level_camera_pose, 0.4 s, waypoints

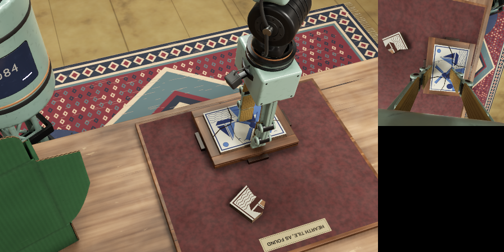R 143 836 644, -2 100 6, -31 -7 95, 64. Camera 900, 0 79 61, 100 0 0
R536709411498600506469493595064

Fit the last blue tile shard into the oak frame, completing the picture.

R536708411498600507469493595073
